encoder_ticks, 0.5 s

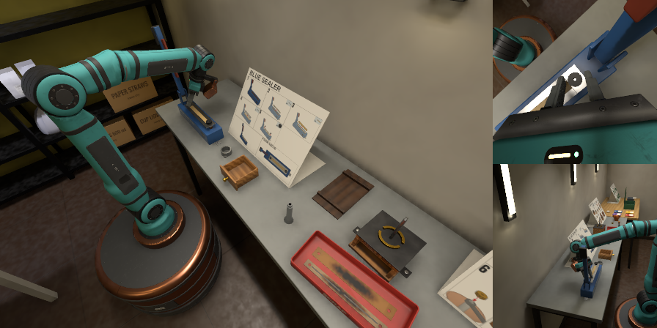R joints 1 -6 113 21 93 43, 508 70 97, -33 36 -87, 72 69 1, 36. Base. Camera -87 -796 710, 50 46 -74, 60 -80 -9
2059,1980,3339,2283,3111,2533,36,0,0,2048

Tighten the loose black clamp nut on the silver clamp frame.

2002,2017,3303,2167,3191,2282,36,0,0,2048
